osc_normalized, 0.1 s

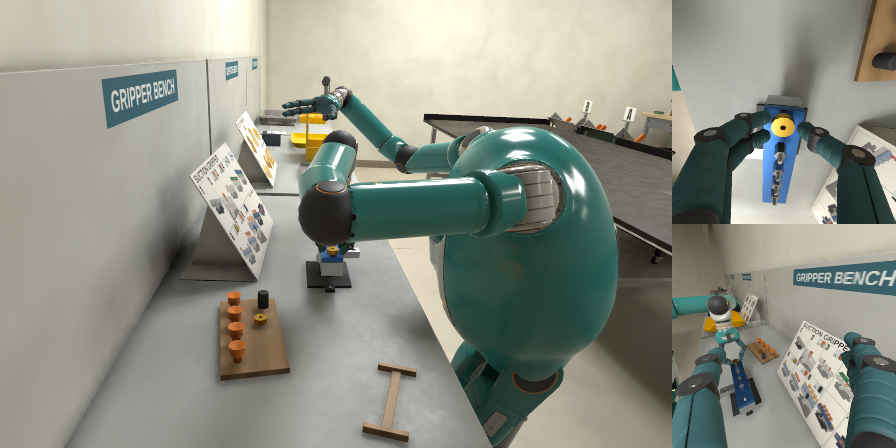R 523 -285 378, 24 96 -13, 97 -24 3, 126, tips 0 -75 146, 12 74 147, -12 74 147. L 378 59 126, 4 -12 -99, 95 30 0, 29, tips 0 24 145, 12 -22 146, -12 -23 146. Base. Camera 222 1000 536, 15 -93 -35, -98 -18 5

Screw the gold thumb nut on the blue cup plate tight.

[0.000, 0.000, 0.000, 0.000, 0.000, 0.000, -1.00, 0.000, 0.000, 0.000, 0.000, 0.000, 0.000, 0.000, 0.000, 0.000, -0.003, 0.002, -0.003, -0.016, 0.041, 0.318, 0.54, 0.000, 0.000, 0.000, 0.000, 0.000, 0.000, 0.000, 0.000, 0.000, 0.000, 0.000, 0.000]
